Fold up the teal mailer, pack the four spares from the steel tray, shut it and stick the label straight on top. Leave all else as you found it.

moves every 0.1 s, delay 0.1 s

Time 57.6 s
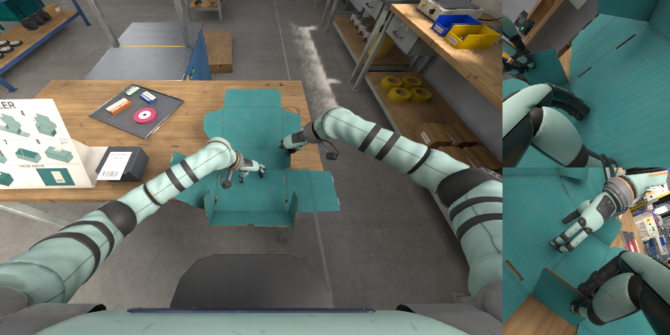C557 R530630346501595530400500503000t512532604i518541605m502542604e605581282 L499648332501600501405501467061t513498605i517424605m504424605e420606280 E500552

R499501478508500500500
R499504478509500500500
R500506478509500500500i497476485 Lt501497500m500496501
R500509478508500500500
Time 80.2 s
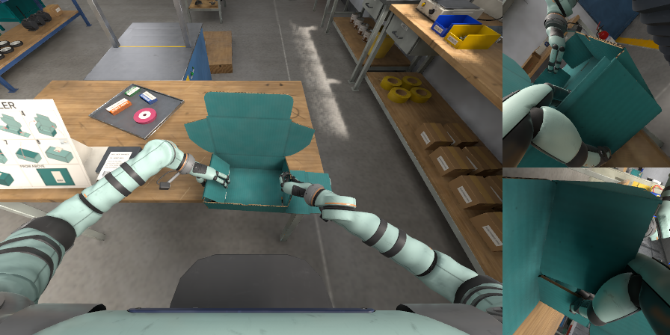C557 R529637327501547588400500502000t513531604i518540605m503542605e606607242 L467644323516599499401516504053t513485605i518420605m503419605e393599269 E500552

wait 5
L498501499500500499500
hold
L497502499500500499500
L497502499500500498500
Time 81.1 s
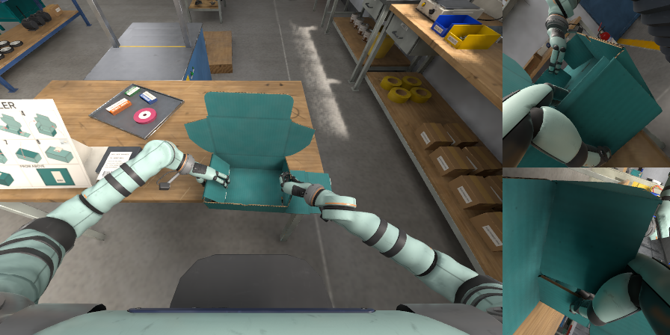C557 R529637327501547588400500502000t513531604i518540605m503542605e606607242 L467644323518598499402518504052t513485605i518420605m503420605e394600268 E500552

hold
hold
L497501499500500500500
L497501499500500499500
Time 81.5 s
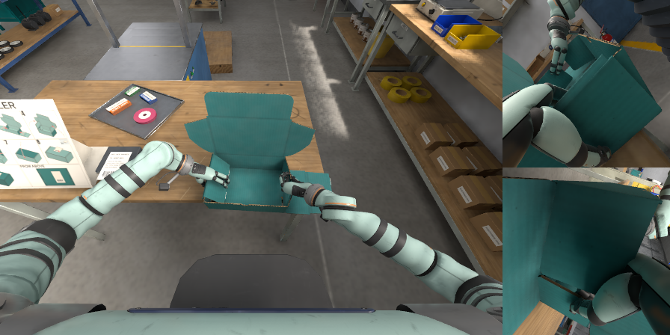C557 R529637327501547588400500502000t513531604i518540605m503542605e606607242 L467644323520598499402520504052t513485605i518421605m503420605e394600268 E500552

L497501500500500498500
hold
hold
L497500499500500500500
